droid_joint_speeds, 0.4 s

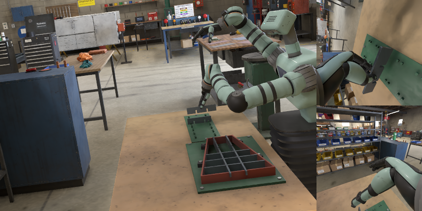R joints 146 62 -82 110 -134 102 -75, 503 -44 431, 54 51 -67, 75 -66 10, 81, tips 13 -10 103, 18 89 104, 3 90 105. L joints 85 32 -51 99 92 -98 10, 538 -25 101, 43 24 -87, -7 97 23, 1, tips 13 -33 104, 18 -46 105, 4 -46 105. Torso joints 179. Base. Camera 587 1932 646, 8 -96 -25, -99 -5 -13

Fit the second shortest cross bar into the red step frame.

[0.00, 0.00, 0.00, 0.00, 0.00, 0.00, 0.00, 0.00, 0.000, 0.000, 0.000, 0.000, 0.000, 0.000, 0.000, 0.000, 0.000, -0.45, 0.68, 0.34, 0.60, 0.18, 0.10, -0.21, 1.00, 0.000, 0.000, 0.000, 0.000, 0.000, 0.000, 0.000, 0.000, 0.000, 0.000, 0.000, 0.000, 0.000]
